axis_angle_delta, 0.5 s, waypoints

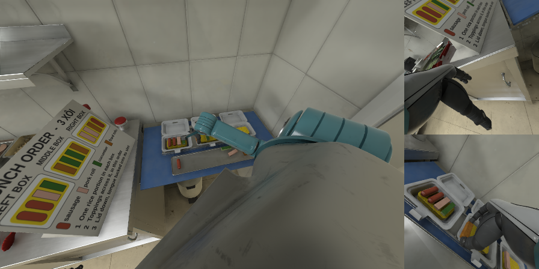R 397 -363 94, -1 0 -100, 83 -56 -1, 26, tips 15 19 124, 15 75 125, 7 44 64. L 281 237 41, 0 0 -100, -100 0 0, 96, tips 15 12 123, 21 -106 124, 4 -106 125. Base. Head -48 49. Camera 86 -58 628, 44 -48 -76, -74 -67 0

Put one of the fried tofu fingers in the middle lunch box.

right position: 1.1 -5.4 -3.4; rotation: 0.02 0.04 -1.00 0.6; gripper: 1.0; thumb: 0.0 0.7 -0.1; index: 0.0 -0.6 0.0; middle: 0.0 0.0 0.0
left position: 0.0 0.0 0.0
base: 0.0 0.0 0.0
